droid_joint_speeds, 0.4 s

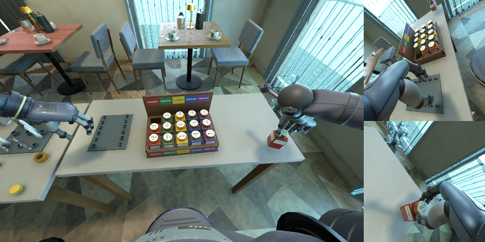R joints 108 77 -116 128 -120 106 -61, 391 -423 122, -13 -4 -99, 29 -96 0, 30, tips 15 23 124, 24 67 126, 7 68 125, -10 41 58, -21 41 53. L joints 87 87 -83 116 117 -66 -44, 412 316 175, 0 0 -100, -36 93 0, 42, tips 15 -18 125, 24 -75 125, 7 -76 126, -10 -40 66, -21 -39 60. Torso joints 669. Base. Head -5 51. Camera 127 -6 555, 63 -5 -78, -9 -100 0

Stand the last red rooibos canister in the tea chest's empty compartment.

[0.19, -0.64, -0.08, -0.29, 0.81, 0.22, 0.96, 0.85, 0.000, 0.000, 0.000, 0.000, 0.000, 0.000, 0.000, 0.000, 0.000, 0.000, 0.002, -0.004, -0.001, 0.003, -0.002, 0.01, 0.00, 0.01, -0.01, 0.01, -0.02, 0.01, 0.56, 0.000, 0.000, 0.000, 0.000, 0.000, 0.000, 0.000, 0.000, 0.000, 0.000, 0.000, 0.000, 0.000, 0.000, 0.000, -0.008, 0.000, 0.000, 0.000, 0.00, 0.00]
